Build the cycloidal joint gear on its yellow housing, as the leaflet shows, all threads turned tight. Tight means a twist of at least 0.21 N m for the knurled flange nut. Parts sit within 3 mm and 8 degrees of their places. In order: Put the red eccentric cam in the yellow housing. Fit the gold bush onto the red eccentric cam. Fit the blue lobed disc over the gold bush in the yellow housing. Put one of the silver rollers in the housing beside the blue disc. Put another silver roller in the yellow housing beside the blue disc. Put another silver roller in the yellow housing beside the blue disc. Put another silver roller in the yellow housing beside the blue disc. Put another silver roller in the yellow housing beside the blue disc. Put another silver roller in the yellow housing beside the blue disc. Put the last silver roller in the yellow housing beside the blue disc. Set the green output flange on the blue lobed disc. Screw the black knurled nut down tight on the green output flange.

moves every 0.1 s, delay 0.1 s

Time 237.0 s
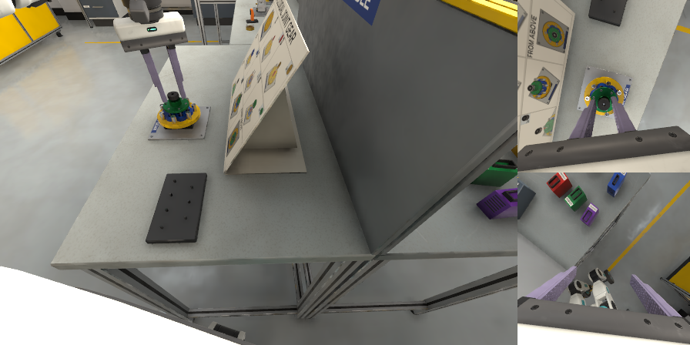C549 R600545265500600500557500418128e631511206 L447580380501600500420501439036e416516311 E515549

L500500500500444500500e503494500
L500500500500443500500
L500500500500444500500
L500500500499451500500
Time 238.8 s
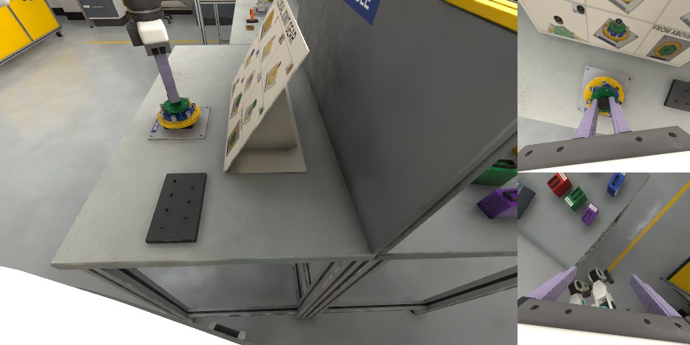C549 R600545265500600500557500418128e631511206 L447580380500600500531500405026e417514311 E515549

L500500500500550500500
L500500500500555500500e500501500
L500500500500556500500
L500500500500557500500
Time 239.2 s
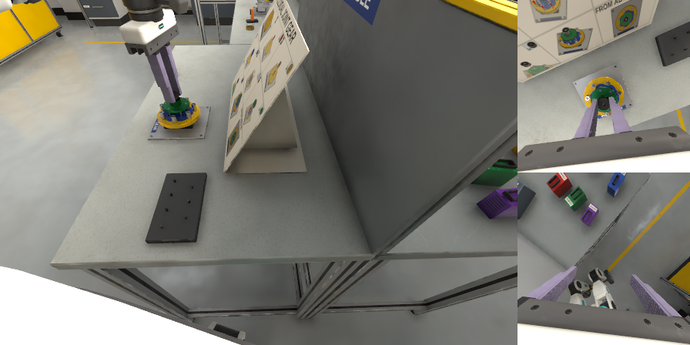C549 R600545265500600500557500418128e631511206 L447579380500600500457500410026e416515311 E515549

L500500500500557500500
L500500500500556500500
L500500500500556500500
L500500500500557500500
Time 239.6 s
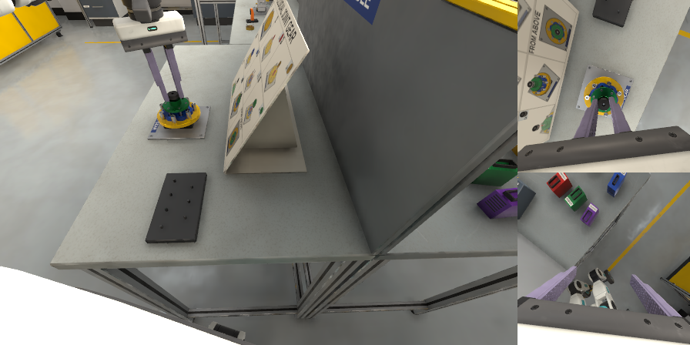C549 R600545265500600500557500418128e631511206 L447580380500600500404500473026e416517311 E515549

L501500500500557500500
L501500500500557500500e500501500
L501500500500557500500
L501500500500557500500
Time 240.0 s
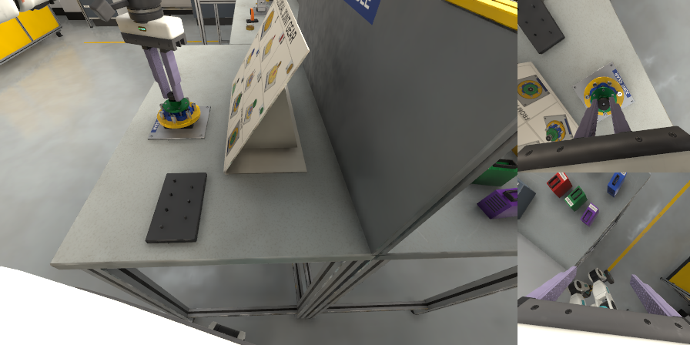C549 R600545266500600500557500418128e631511206 L447580380500600500417500555026e416518312 E515549

L501500500500557500500
L501500500500557500500
L501500500500557500500
L501500500500556500500e500499499
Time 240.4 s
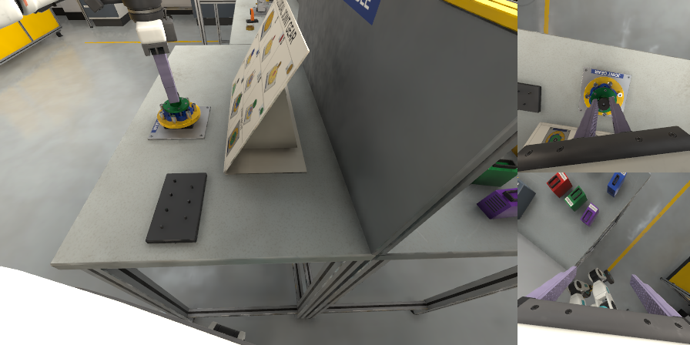C549 R600545265500600500557500418128e631511206 L447580380500600500487500599026e416520312 E515549

L501500500500556500500
L501500500500557500500
L501500500500557500500
L501500499500557500500
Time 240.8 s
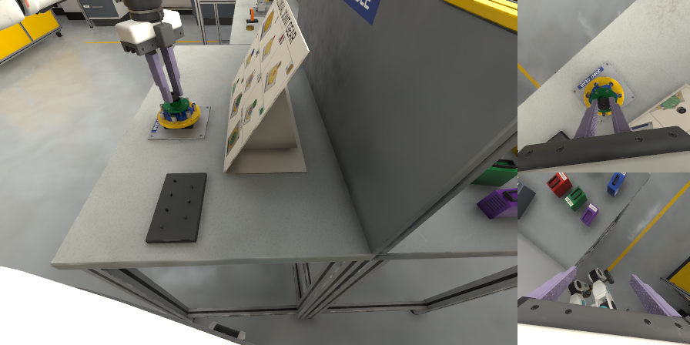C549 R600545265500600500557500418128e631511206 L447580380499600500566501575026e416520312 E515549

L501500499500557500500
L501500499500553499500
L501500499500546499500
L501500499500532500500
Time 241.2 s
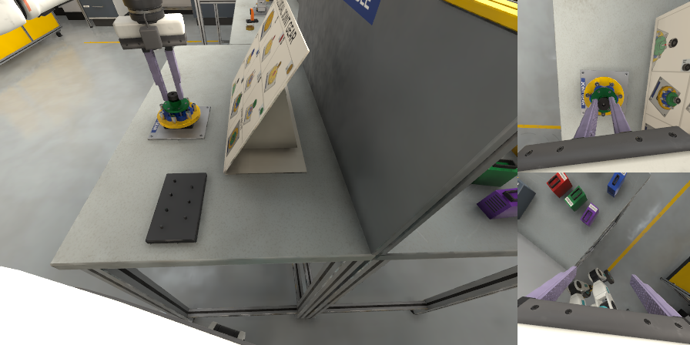C549 R600545265500600500557500418128e631511206 L447580380500600500600500503026e415521312 E515549

L501500499500515500500
hold
hold
L501500499500500500510
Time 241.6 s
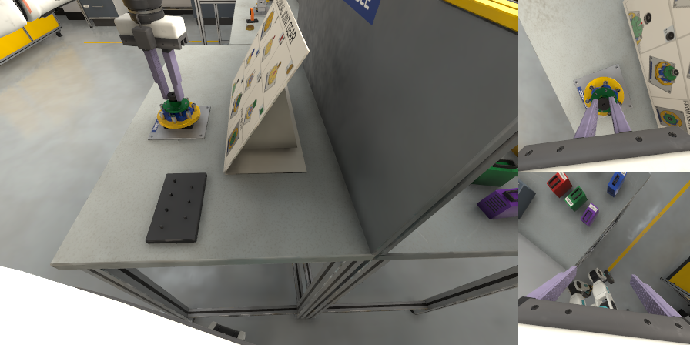C549 R600545265500600500557500418128e631511206 L447580380500600501598501482026e415521312 E515549

hold
hold
hold
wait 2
L499500501500497500500
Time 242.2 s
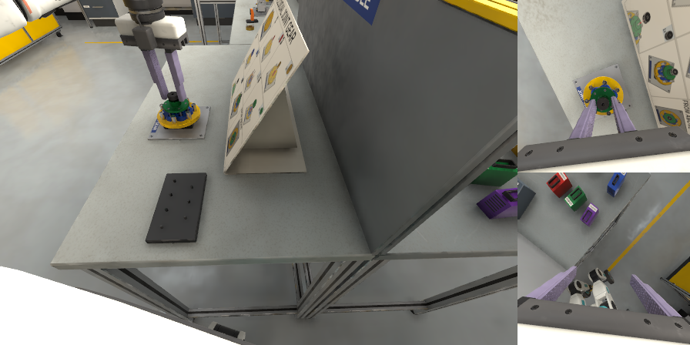C549 R600545266500600500557500418128e631511206 L447580380500600500598501482036e415521312 E515549

L499500500500483500500
L500500500500467500500e501496499
L500500500500454500500
L500500500500447500500
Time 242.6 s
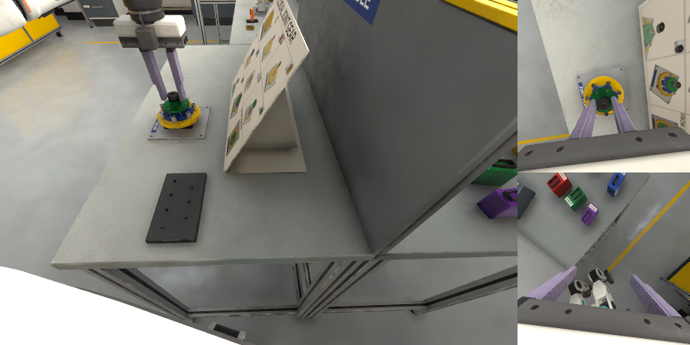C549 R600545265500600500557500418128e631511206 L447580380499600500599501516036e415520312 E515549

L500500500500444499500
L500500500500443499500
L499500500500443500500
L500500500500444500500e501495499
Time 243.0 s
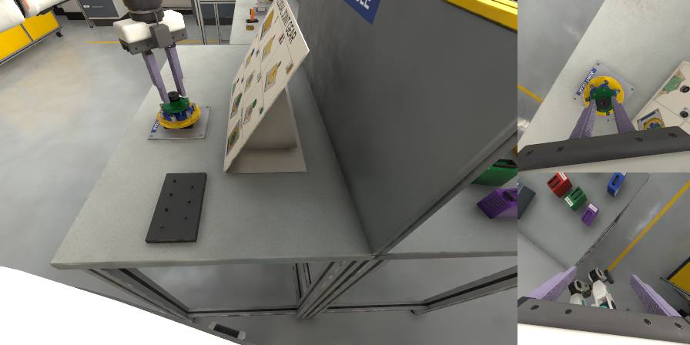C549 R600545265500600500557500418128e631511206 L447580380500600500553500585036e415520312 E515549

L500499500500444500500
L500500500500443500500
L500500500500443500500
L500500500500444500500
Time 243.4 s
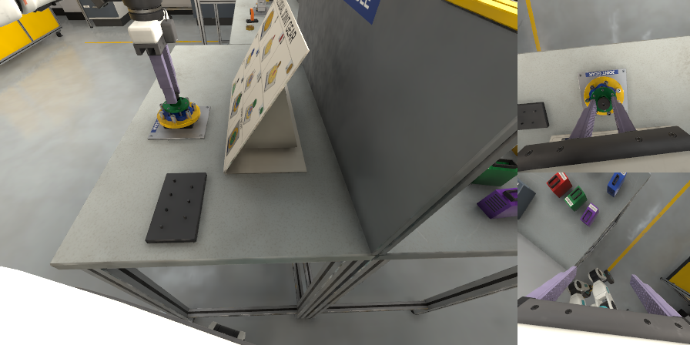C549 R600545265500600500557500418128e631511206 L447580380500600500471500596036e416518312 E515549

L500500500500444500500
L501500500500443500500
L500500500500443500500e500494498
L500500500500444500500
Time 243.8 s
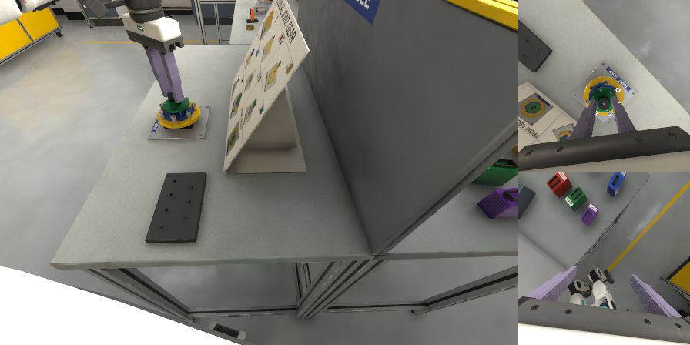C549 R600545265500600500557500418128e631511206 L447580380500600500409500541036e416517312 E515549

L500500500500444500500
L500500500500443500500
L500500500500443500500
L500500500500444500500
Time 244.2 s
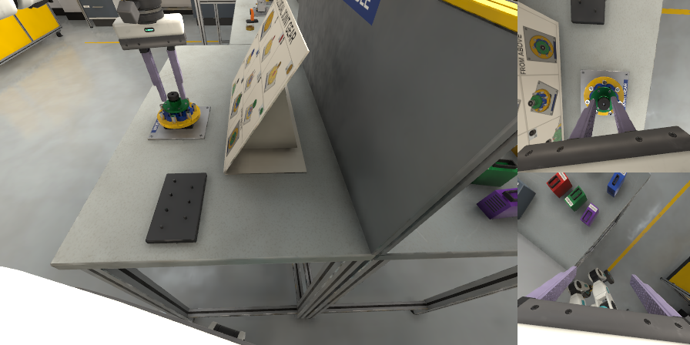C549 R600545265500600500557500418128e631511206 L447580380501600500405500468036e416516311 E515549

L500500500500444501500
L500500500500443501500e503494499
L500500500500443500500
L500500500500445500500
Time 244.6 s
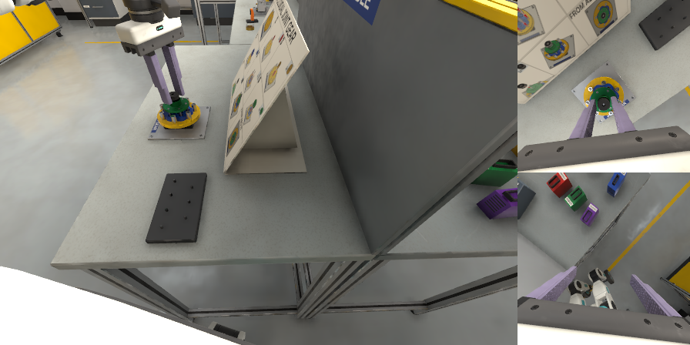C549 R600545265500600500557500418128e631511206 L447580380500600500472500404036e417514311 E515549

L500500500500451500500
L500500500500459500500
L500500500500476500500
hold
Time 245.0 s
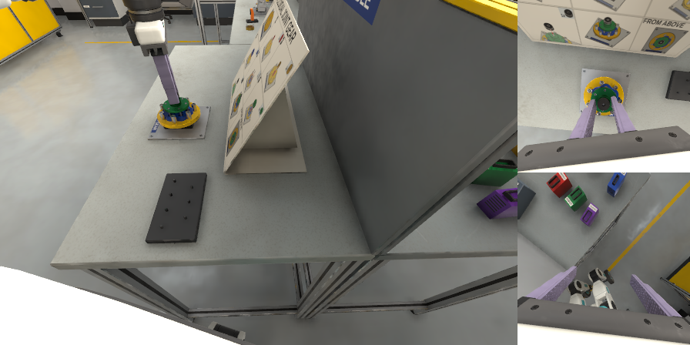C549 R600545266500600500557500418128e631511206 L447580380500600500539500408036e417513311 E515549

hold
hold
L500500500500500500464
hold
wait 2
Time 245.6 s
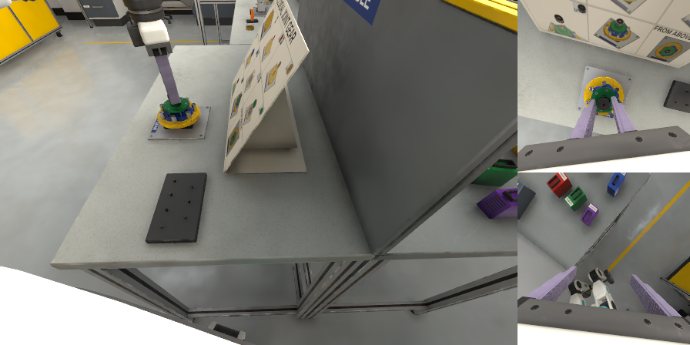C549 R600545266500600500557500418128e631511206 L447580380500600500541500409036e417513311 E515549

hold
hold
L500500499500509500500
L500500499500525500500
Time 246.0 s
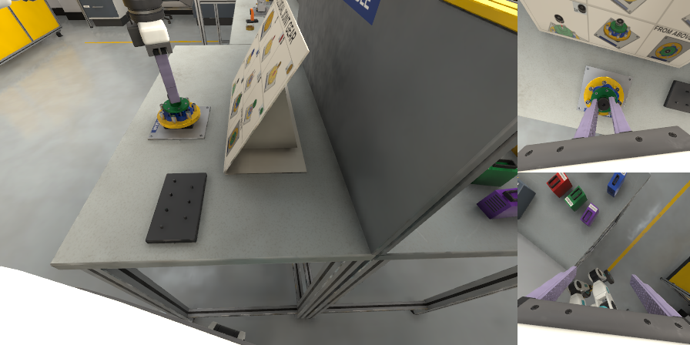C549 R600545265500600500557500418128e631511206 L447580380500600500539500408027e417514311 E515549

L500500500500540500500
L500500500500551500500
L500500500500555500500e500501501
L500500500500557500500
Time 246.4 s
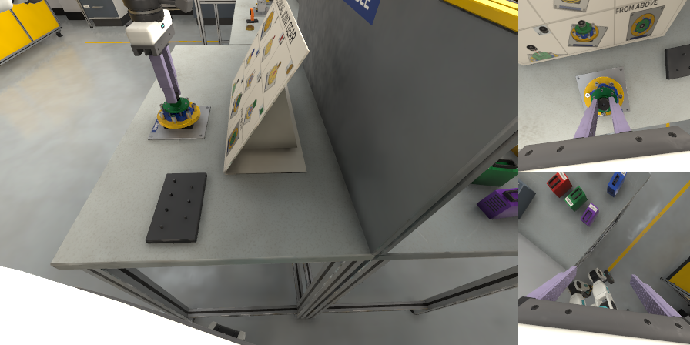C549 R600545265500600500557500418128e631511206 L447580380500600500477500403027e416515311 E515549

L500500500500557500500
L500500500500557500500
L500500500500557500500
L500500500500557500500
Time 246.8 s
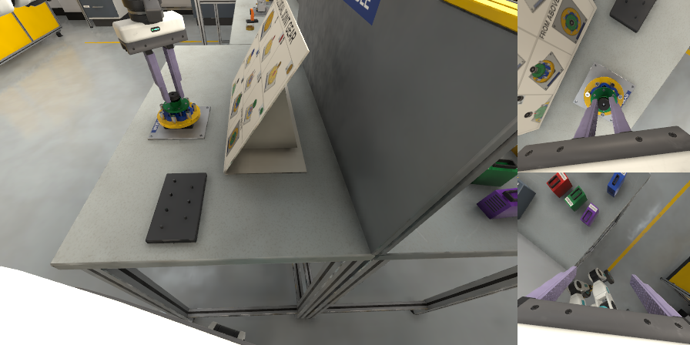C549 R600545265500600500557500418128e631511206 L447580380500600500411500454027e416516311 E515549

L500500500500557500500
L500500500500558500500
L501500500500558500500e502500501
L501500500500557500500
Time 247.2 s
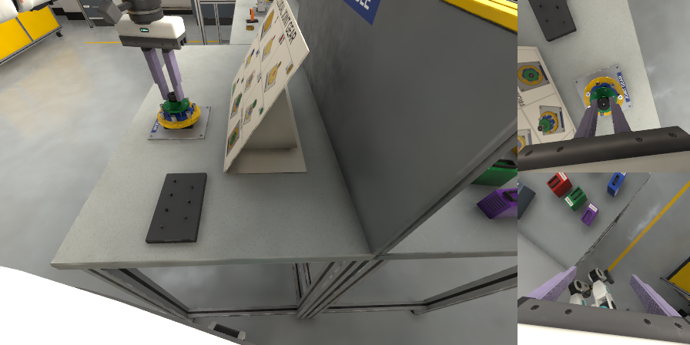C549 R600545265500600500557500418128e631511206 L447580380500600500404500528027e415518312 E515549

L501500500500553500500
L501500500500547500500
L501500500500539500500
L501500500500533500500
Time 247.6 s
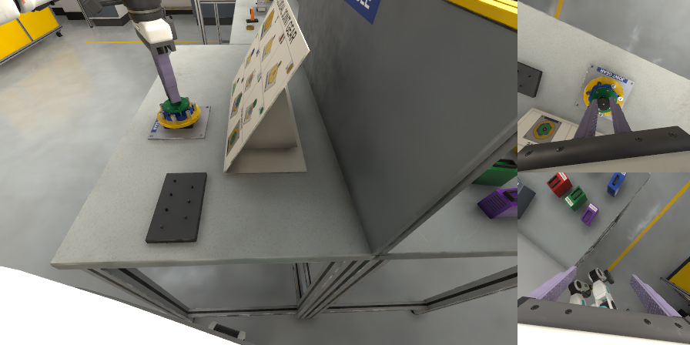C549 R600545265500600500557500418128e631511206 L447580380500600500459500591027e416519312 E515549

L501500500500530500500
L501500500500529500500
L501500500500528500500
L500500500500528500500
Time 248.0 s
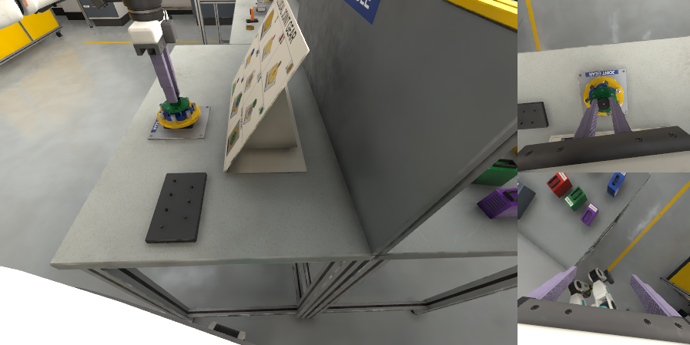C549 R600545265500600500557500418128e631511206 L447580380500600500502500600026e416519312 E515549

L500500500500529500500
L500500500500530500500
L500500500500530500500
L500500500500530500500e499499499
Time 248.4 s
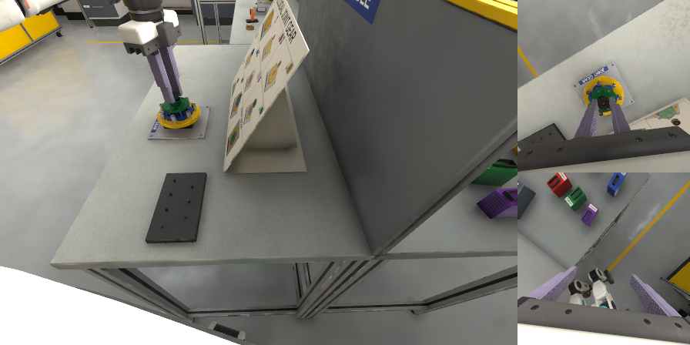C549 R600545266500600500557500418128e631511206 L447580380500600500542500591026e415520312 E515549

L500500500500530500500
L500500500500531500500
L500500500500530500500
L500500500500529500500
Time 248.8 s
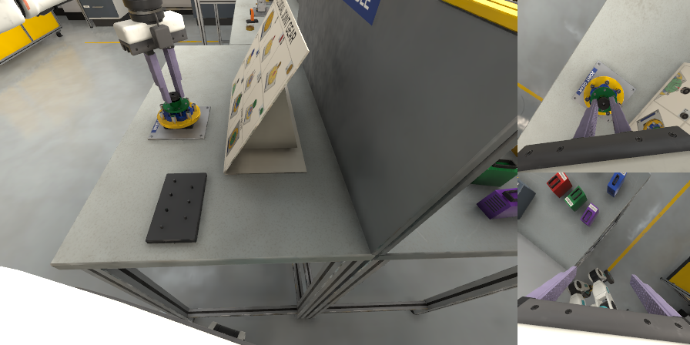C549 R600545266500600500557500418128e631511206 L447580380500600500577500564027e415520312 E515549

L500500500500523500500
L500500500500513500500
hold
hold
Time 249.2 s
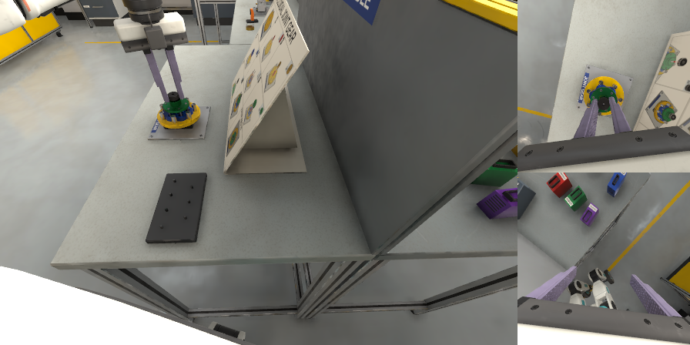C549 R600545265500600500557500418128e631511206 L447580380500600500590500544027e415521312 E515549

L500500500500501500518
hold
hold
hold
L500500500500501500500
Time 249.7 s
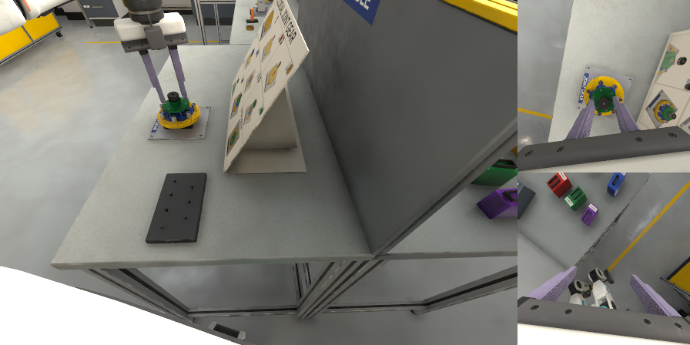C549 R600545265500600500557500418128e631511206 L447580380500600500590500543045e415521312 E515549

hold
L500499500
L500491500
L500481499
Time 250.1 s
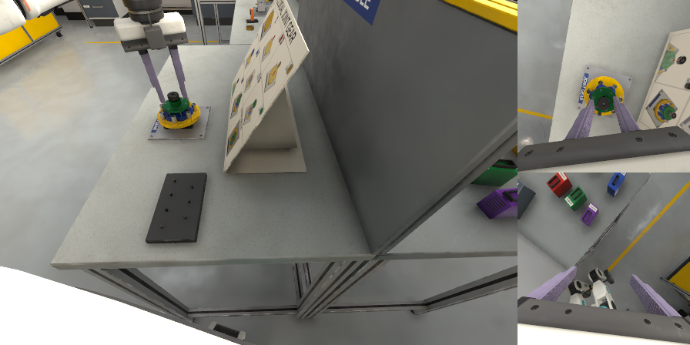C549 R600545265500600500557500418128e631511206 L447579380500600500591500542045e415520312 E515549

L499469494
L497460486
L494455479e488478487
L492455474
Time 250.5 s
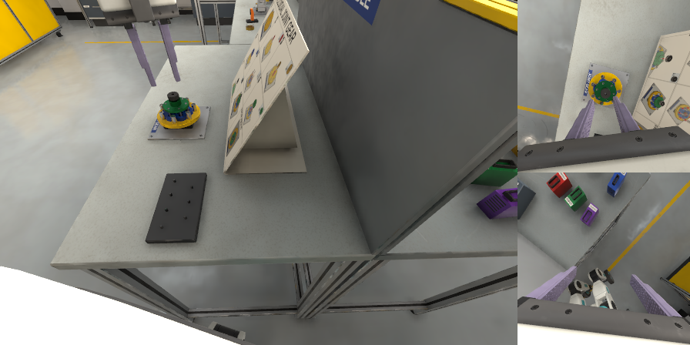C549 R600545265500600500557500418128e631511206 L446562374500600500591500542045e413513309 E515549

L492457473
L494462475e490482487
L495478482e492486489
L497495489e493494493
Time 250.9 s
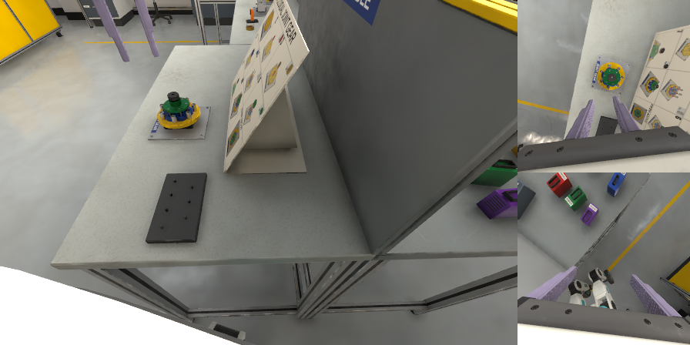C549 R600545266500600500557500418128e631511206 L443547365500600501591500542045e408507304 E515549

L499503496
L500502499
hold
hold
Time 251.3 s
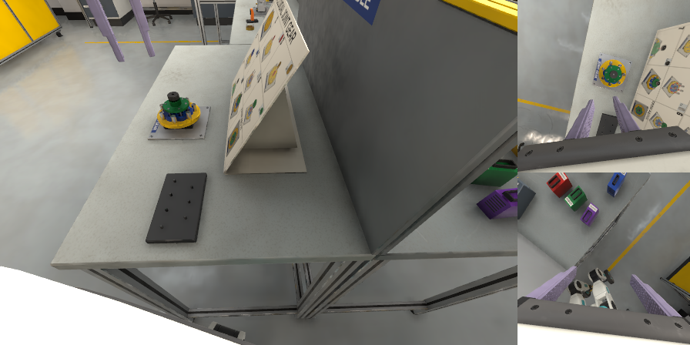C549 R600545265500600500557500418128e631511206 L442548363500600500591500542045e406505302 E515549

hold
hold
hold
hold
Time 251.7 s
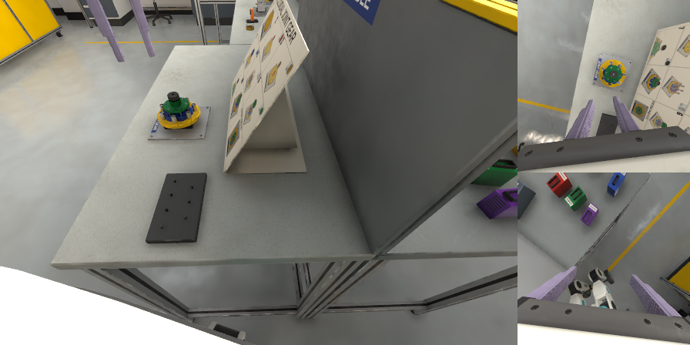C549 R600545266500600500557500418128e631511206 L442548363500600500591500542045e406506302 E515549

hold
hold
hold
hold
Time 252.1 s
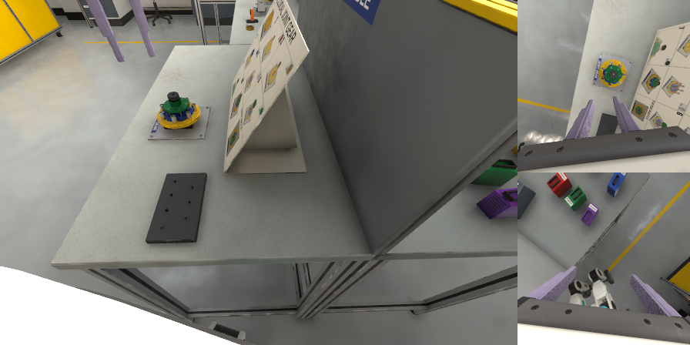C549 R600545265500600500557500418128e631511206 L442548363500600500591500542045e406506302 E515549

done
